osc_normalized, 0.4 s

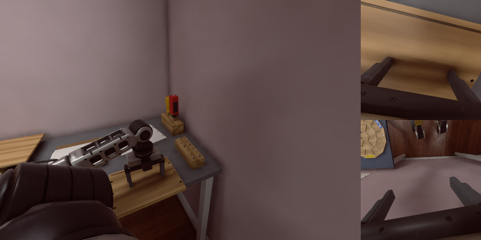R 340 -160 1297, 0 0 -100, 0 100 0, 110. L 248 489 787, 0 1 -100, 98 -20 0, 110. Base. Head 53 27. Camera 94 72 1248, 54 71 -45, 80 -60 0

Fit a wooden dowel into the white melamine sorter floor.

[0.000, 0.000, 0.000, 0.000, 0.000, 0.000, -1.00, 0.132, -0.117, 0.000, 0.006, -0.001, -0.017, -1.00, 0.000, 0.000, 0.000, 0.000, 0.000]
